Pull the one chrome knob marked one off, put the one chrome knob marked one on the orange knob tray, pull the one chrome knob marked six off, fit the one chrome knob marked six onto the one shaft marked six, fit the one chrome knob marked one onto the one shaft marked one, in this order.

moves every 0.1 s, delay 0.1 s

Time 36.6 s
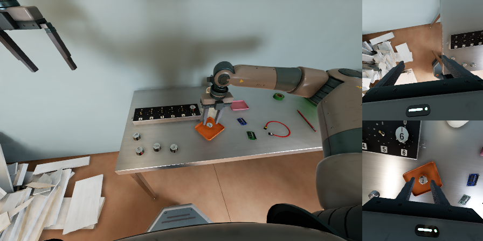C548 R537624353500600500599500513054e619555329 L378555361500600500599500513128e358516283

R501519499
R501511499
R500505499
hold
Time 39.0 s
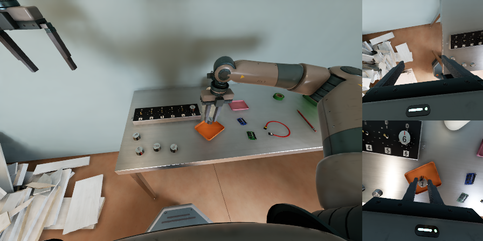C548 R535616354499600500599501513034e617551330 L378555361500600500599500513128e358516283

R435491512e437492531
R432497512e436497528
R432498512
R433499512
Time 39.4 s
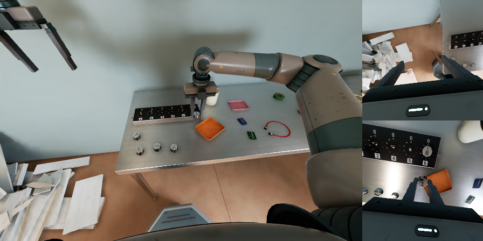C548 R513612358500600499599500513034e593547341 L378555361500600500599500513128e358516283

R433499513
R432499513
R432499513
R432499512
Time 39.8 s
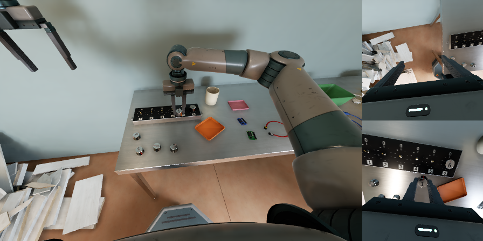C548 R493612362500600499599500513034e576547346 L378555361500600500599500513128e358516283

R433499512
R433500513
R433499513501499501500
R435499513
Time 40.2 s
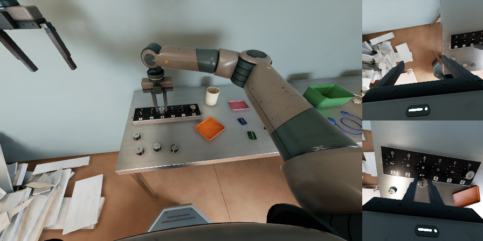C548 R471611366500600499599500513034e553547347 L378555361500600500599500513128e359516283

R438500512
R445503511
R455508509
R471513506
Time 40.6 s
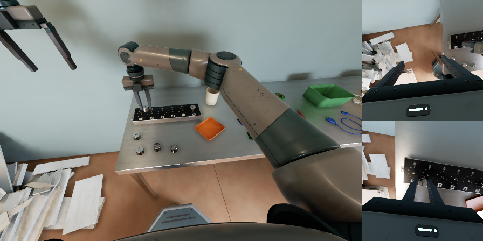C548 R449612370500600498599500514034e530547343 L378555361500600500599500513128e359516283

R486516503
R496513501
hold
hold
